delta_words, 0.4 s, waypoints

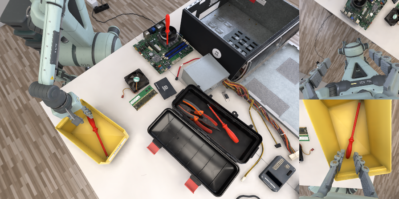R -301 668 199, 6 100 -2, -87 4 -49, 30. L -166 437 789, 0 100 0, -9 0 -100, 116. Camera 764, -5 92 38, 100 5 0

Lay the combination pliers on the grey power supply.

R right 23 up 87 near 9 tipnear 5 cw 3 tipright 5 close 13 L right 0
